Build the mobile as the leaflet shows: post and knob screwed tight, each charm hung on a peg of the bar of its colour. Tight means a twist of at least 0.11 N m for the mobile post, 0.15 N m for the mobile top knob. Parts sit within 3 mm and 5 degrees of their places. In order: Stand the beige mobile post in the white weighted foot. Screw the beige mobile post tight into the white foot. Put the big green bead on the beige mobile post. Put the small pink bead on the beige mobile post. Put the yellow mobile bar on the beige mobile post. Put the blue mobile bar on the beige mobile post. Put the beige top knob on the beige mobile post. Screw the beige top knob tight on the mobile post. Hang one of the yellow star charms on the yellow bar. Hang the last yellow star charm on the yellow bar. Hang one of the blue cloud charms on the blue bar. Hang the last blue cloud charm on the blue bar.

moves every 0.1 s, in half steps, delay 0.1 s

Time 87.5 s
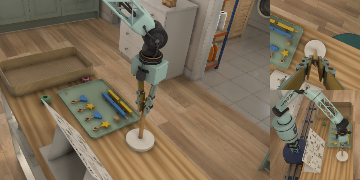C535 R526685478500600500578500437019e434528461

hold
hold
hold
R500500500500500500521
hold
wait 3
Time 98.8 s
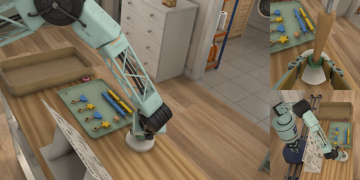C535 R527721477495581559600501508050e459559432

R500510500
hold
hold
R498502501500500500519
hold
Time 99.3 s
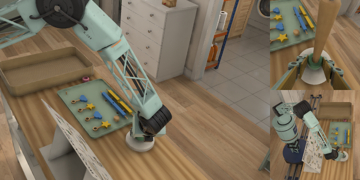C535 R527723477495581558600501508050e460561432

hold
hold
hold
hold
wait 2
R503476467
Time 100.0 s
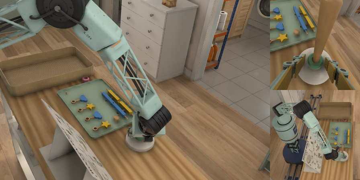C535 R527723477494581558600501508069e460561432

R500450434500500500492
R471438417501504502500
R438446426502506506500
R409454440501508508500
R393462461502510512500
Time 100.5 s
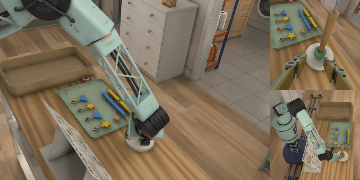C535 R521712461496581559600501505061e452551422

R387472503501504515500
R390480538501498516500
R400486571501492516500
R409490587501488515500
R420496600500484513500
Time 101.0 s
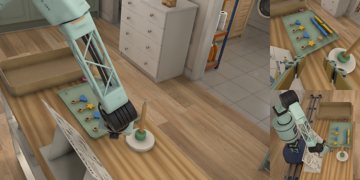C535 R492704464492579561599510501061e441535422

R427498606501484510500
R432498608501482508500
R432500608500482506500
R435502612501482504500
R437500611503482503500
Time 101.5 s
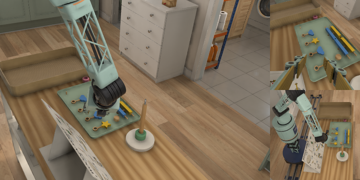C535 R472704492479579558598516514061e438531443

R444502613503480501500
R449504615502480499500
R455506620502480499500
R461506619503482497500
R468508621504482494500
